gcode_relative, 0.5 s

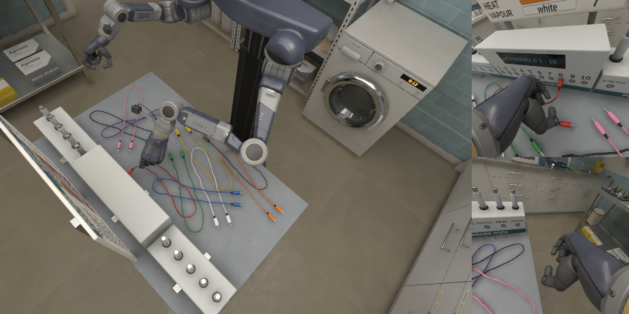R 439 -401 127, 24 34 -91, 82 -58 0, 14, tips 17 26 106, 18 67 107, 6 43 74, -10 40 66, -21 39 59. L 561 21 80, 18 -38 -91, -83 -56 7, 9, tips 17 -30 106, 18 -65 108, 6 -43 74, -10 -40 66, -21 -39 60. Base. Camera 732 521 982, -41 -26 -88, -67 73 10

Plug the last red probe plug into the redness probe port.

T1 G91 G1 X0.0 Y0.0 Z0.0 A0.0 B0.0 C0.0 S14.2
T2 G91 G1 X-22.1 Y-0.7 Z-5.6 A1.4 B-2.9 C-18.9 S9.5
